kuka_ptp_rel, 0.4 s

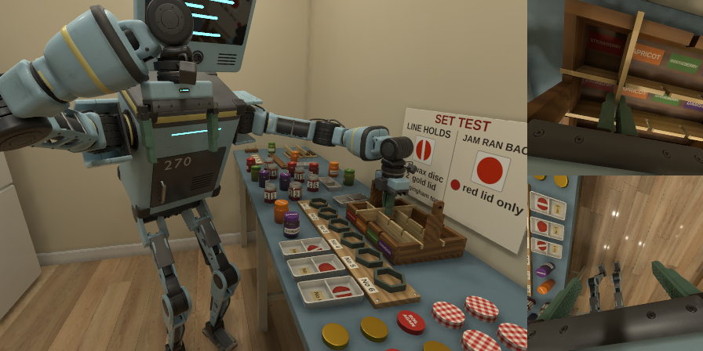R joints 136 36 -73 94 -73 115 -116, 489 -192 342, 0 0 -100, 0 -100 0, 110. L joints 102 50 -71 68 78 -92 75, 601 436 58, 0 0 -100, 86 -51 0, 5. Torso joints 374. Base. Camera 964 -405 460, -72 61 -32, 65 76 -1

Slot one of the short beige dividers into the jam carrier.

R: PTP_REL {A1 -0.07, A2 -0.04, A3 -0.05, A4 -0.06, A5 -0.06, A6 -0.04, A7 -0.05}
L: PTP_REL {A1 -0.29, A2 -0.13, A3 -1.08, A4 -0.63, A5 0.32, A6 1.32, A7 -0.29}
L: GRIP(0.2)
